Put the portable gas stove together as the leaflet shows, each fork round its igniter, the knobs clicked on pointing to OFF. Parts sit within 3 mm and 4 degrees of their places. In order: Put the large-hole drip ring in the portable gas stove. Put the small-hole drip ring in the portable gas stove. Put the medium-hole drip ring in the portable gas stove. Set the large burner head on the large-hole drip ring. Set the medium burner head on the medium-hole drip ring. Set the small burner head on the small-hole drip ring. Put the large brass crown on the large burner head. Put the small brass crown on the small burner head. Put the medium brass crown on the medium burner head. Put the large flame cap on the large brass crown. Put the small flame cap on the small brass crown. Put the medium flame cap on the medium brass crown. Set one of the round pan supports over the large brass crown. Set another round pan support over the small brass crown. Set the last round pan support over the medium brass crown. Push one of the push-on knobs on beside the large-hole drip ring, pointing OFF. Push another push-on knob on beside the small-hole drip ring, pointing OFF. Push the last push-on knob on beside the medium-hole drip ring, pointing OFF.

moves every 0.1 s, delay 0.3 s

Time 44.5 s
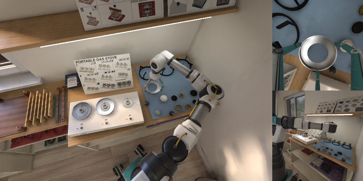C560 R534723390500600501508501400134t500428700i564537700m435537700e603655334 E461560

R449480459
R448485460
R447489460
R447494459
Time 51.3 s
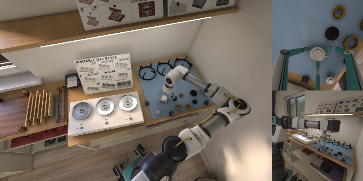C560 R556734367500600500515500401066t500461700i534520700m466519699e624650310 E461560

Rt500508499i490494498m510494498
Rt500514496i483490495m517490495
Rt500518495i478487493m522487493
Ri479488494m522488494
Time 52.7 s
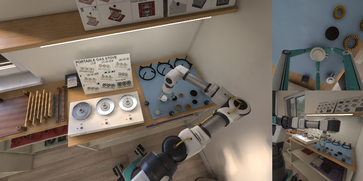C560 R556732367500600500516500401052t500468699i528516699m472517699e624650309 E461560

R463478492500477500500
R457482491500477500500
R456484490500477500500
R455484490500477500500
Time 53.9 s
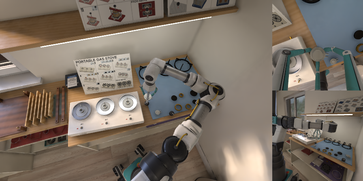C560 R520713361501600500579500438052t500468699i528517699m471517699e604654334 E461560

R454488490500477501500
R454490489500477501500
R454492489500476500500
R453494489500476500500
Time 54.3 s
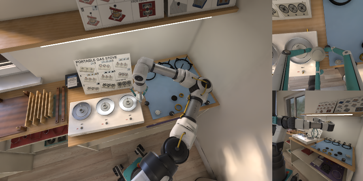C560 R504708358501600500593499462052t500468699i528517699m471517699e591654344 E461560

R453495490500477500500
R453496490500477501500
R453496490500477501500m523488493
R453496489500477501500
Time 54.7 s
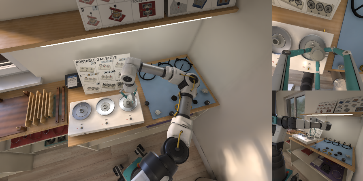C560 R488706355501600500599499490052t500468699i528517699m471517699e576654352 E461560

R453497489500477500500
R453497489501477500500
R453497490501477500500e455496504
R453497490500477501500e456496502
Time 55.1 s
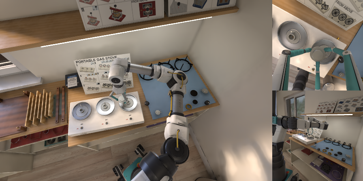C560 R472705352500600500599500517052t500469699i528517699m472517699e560654356 E461560

R453498490500477501500e456495500
R453498489500477501500e458489498
R453497489501477501500e457485496
R453496489501477501500
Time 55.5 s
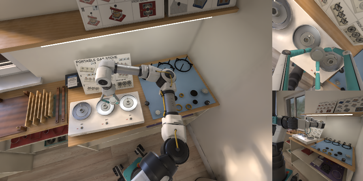C560 R457705349501600500590500543052t500469699i528517699m472517699e544653358 E461560

R453497490500477501500
R453498490500477500500
R453498490500477500500
R453497489501476501500
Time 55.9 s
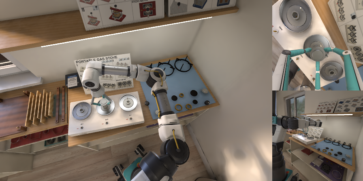C560 R442705347500600500577500563052t500469699i528517699m472517699e528649358 E461560

R453497489501476501500
R453497490501477501500
R454497490500478501500
R459498491500480501500
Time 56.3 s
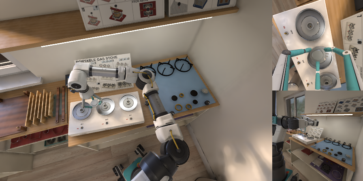C560 R425704344501600500554500584052t500469699i528517699m472517699e513648354 E461560

R466498492500483500500
R475498493501487500500
R483498495501491501500
R490498497501495501500
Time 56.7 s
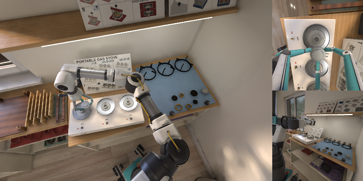C560 R410704341500600500531500595052t500469699i528517699m472517699e499647348 E461560

hold
hold
R500499498
hold
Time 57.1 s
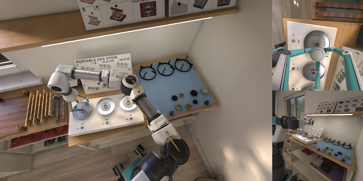C560 R404704340500600500521500598052t500469699i528517699m472517699e492646345 E461560

hold
R494508495
R487517491499501500500
R486526490
R489527492
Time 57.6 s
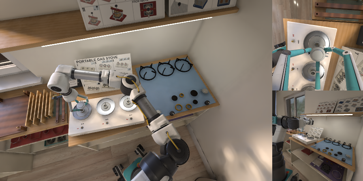C560 R404704340500600500521500598052t500469699i528517699m472517699e492646345 E461560

R495523495
R499519497
R500515499
R500512499
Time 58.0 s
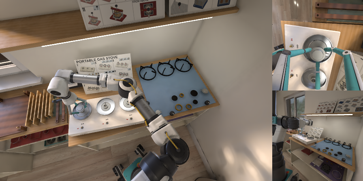C560 R400712338500600499521501598052t500469699i528517699m472517699e488650343 E461560

R500508499
hold
hold
hold
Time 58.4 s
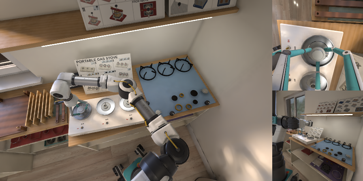C560 R399718338500600499522501598052t500469699i528517699m472517699e488653343 E461560

Rt500507499i489495498m512494498
Rt500501500i500500501m500500501
Rt500499500i501500500m499500500
Rt500499500i501501500m499501500
Rt500498499i501501499m499501499
Rt500498500i502501500m498501500
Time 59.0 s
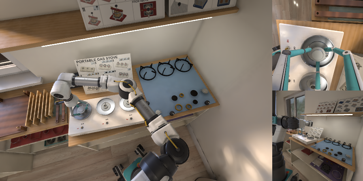C560 R399718338500600499521501598054t500468699i529518700m470518700e488653343 E461560

R500499498t500495500i504502500m496502500
Rm497501500
Rt500497501
Ri501500500
R500493498
R500482499
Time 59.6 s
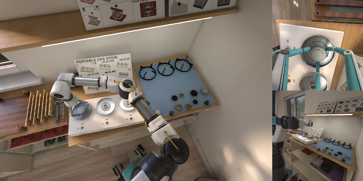C560 R399719338500600499522501598064t500462699i533520699m466520699e488653343 E461560

R508471500501502500500
R522466503501504499500
R540471506501506499500t500505500i496498500m504497500
R554482509501507499500t500505499i494496499m506496499
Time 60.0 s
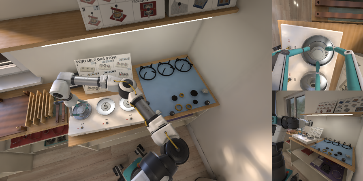C560 R399715338500600499522501598065t500461700i534520699m466520699e488652343 E461560

R564493511500508499500t500502500i499499500m501499500
R567498512500507499500t500503500i498499500m502499500
R568500512500507499500t500500501i500500501m500500501
R567501511500507499500
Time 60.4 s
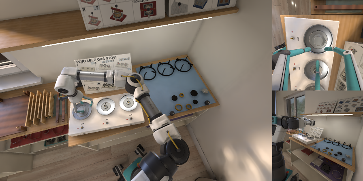C560 R413707340500600501528499596055t500466699i530517699m470517699e498648348 E461560

R567501511500507499500t500499500
R567500511500507499500
R567500511500507498500
R567500511501507498500
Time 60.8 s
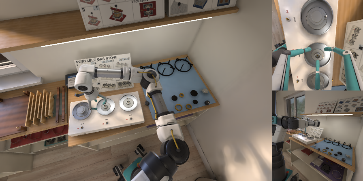C560 R436707344500600501536499593055t500466700i530517700m470517700e520650356 E461560

R567500511501507498500
R567500511500507499500
R568500511500508499500e569501490
R568500511500508499500e568501486
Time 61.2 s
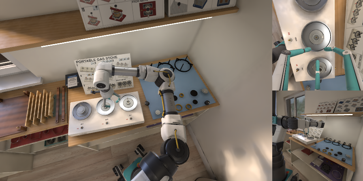C560 R459708349501600502544497590055t500466700i530517700m470517700e542651359 E461560

R567500511500507499500e568500481
R566501511500507498500
R566502512500507498500
R567503511501507498500
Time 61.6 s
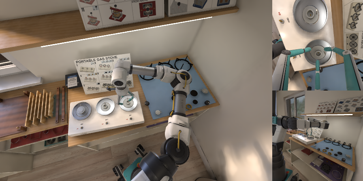C560 R482708352502600502552497585055t500466700i530517700m470517700e565652355 E461560

R567504512501507499500
R567504511501507499500
R567505511500507499500
R567505511500507499500
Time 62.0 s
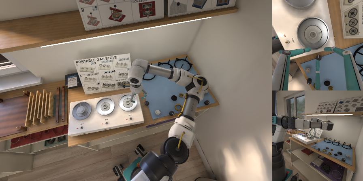C560 R504710357503600503559496581055t500466700i530517700m470517700e586653347 E461560

R566505511500507499500
R566505511501507499500
R567506511501507499500e539500453
R567506512501507499500e534502454
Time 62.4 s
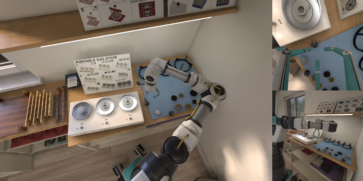C560 R527712361504600503565496576055t500466700i530517700m470517700e605653333 E461560

R567505512501507499500
R567505512501507499500
R567505511500507499500
R567506511500507499500e518501464
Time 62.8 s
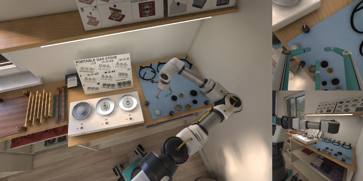C560 R550714365505600503571495570055t500466700i530517700m470517700e619652317 E461560

R566506512501508499500
R566506512501508498500
R567505511501507498500
R567505511501507498500e508499478
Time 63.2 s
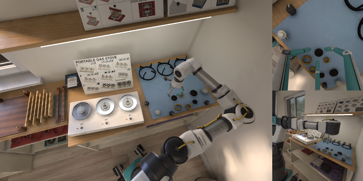C560 R573716370505600502577494564055t500466700i530517700m470517700e627652302 E461560

R567505511501507499500e506501482
R567505511501507499500e504502487
R567506512501507499500e503501490
R566505512501507499500e501501497
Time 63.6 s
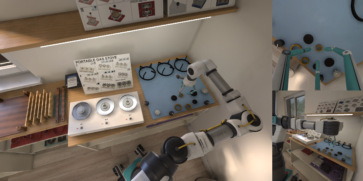C560 R596719374507600502582493557055t500466700i530517700m470517700e631652293 E461560

R567505511501507499500e500501501
R566505511501507499500e499501504
R561505510501506499500e498501508
R552504508501505499500e497501512
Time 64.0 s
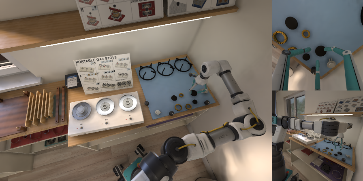C560 R619721378507600502586493550055t500466700i530517700m470517700e632652288 E461560

R537502505e497501511
R520500503e498501507
Re498501506
R500498499500500499500
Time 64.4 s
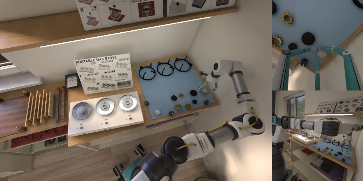C560 R639723382507600502590493544055t500466700i530517700m470517700e632652289 E461560

hold
hold
R503505500
R506511502501500499500
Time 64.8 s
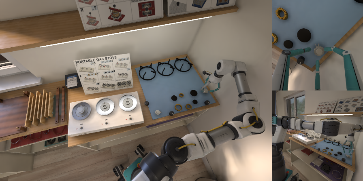C560 R643723382508600502590492543055t500466700i530517700m470517700e632652290 E461560

R507519503
R505522502
R503520500
R501515499
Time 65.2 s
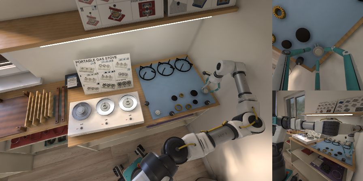C560 R644725382509600502590491543055t500466700i530517700m470517700e632652290 E461560

R500508498
hold
hold
Rt500503500i497498500m503499500
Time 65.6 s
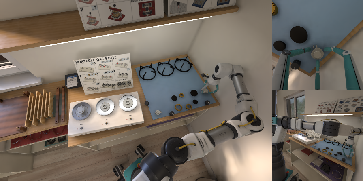C560 R645732383509600502590491543055t500466700i530517700m470517700e631653291 E461560

Rt500509500i492496500m508496500
Rt500506500i495497500m505497500
Rt500506500i495497500m505497500
Rt500504498i494497498m506496498
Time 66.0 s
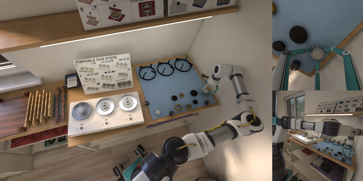C560 R645733383509600502590491543054t500466700i529517700m471517700e631653291 E461560

Rt500511497i486492496m514492496
Rt500517495i479488493m522487493
Rt500518495i478487492m522487492
hold
Rt500516496
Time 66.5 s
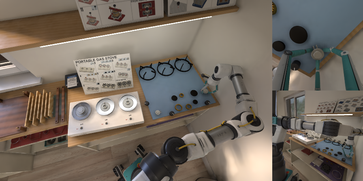C560 R645733383509600502590491543043t500472699i524514700m475515700e631653291 E461560

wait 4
R499498499
hold
hold
R498487498e499503505
R495476498
R481469495500501500500
R465471491500503500500
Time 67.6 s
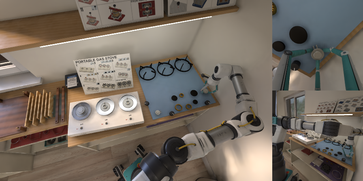C560 R645733383509600502590491543042t500473699i523514699m476514699e631653291 E461560

R449477488500507500500e501498498
R440483487500510500500
R435488486500512501500
R434490485500512501500e498501506
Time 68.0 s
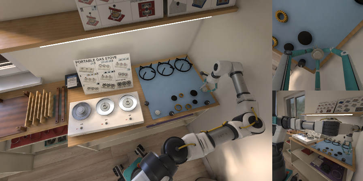C560 R638724382509600502591490541042t500473699i523514699m476514699e631652290 E461560

R433491485500513501500e497502509
R434490485499513501500e495502515
R434490486499513501500e494500518
R434490485499513500500e492502523
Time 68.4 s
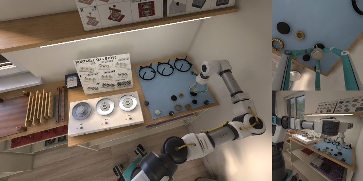C560 R616721378510600502595490528042t500473699i523514699m476514699e632652289 E461560

R434490485500513500500
R434490485500513501500
R434490485500514501500
R435491485500514501500
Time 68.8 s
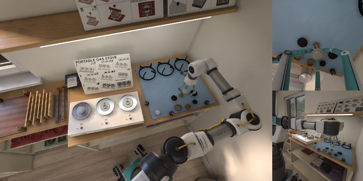C560 R593718373510600500599490513042t500473699i523514699m476514699e630652294 E461560

R434491485500514500500
R434491485500513500500
R434490485500513500500
R434490485500513501500
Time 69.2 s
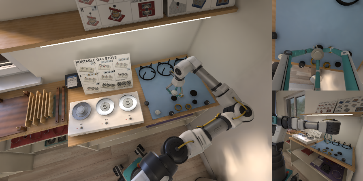C560 R571715369509600499600491497042t500473699i523514699m476514699e626652304 E461560

R435490485500513501500
R435490486500513501500
R435491485499513500500
R434491485500514500500
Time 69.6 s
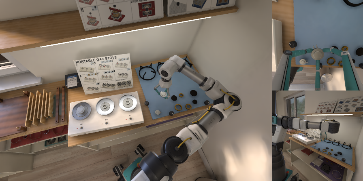C560 R549712365509600497598491482042t500473699i523514699m476514699e618652318 E461560

R434491485500514500500e454500540
R434490484500513501500
R435489485500513501500
R435490485500513501500
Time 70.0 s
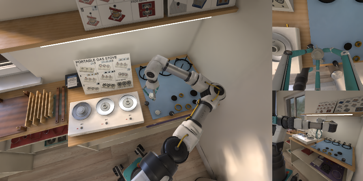C560 R526710360509600496594490467042t500473699i523514699m476514699e605653333 E461560

R436491485500513500500
R439491486500512500500
R449492488500510500500i479486493m521486493e455496518
R461493490501508501500
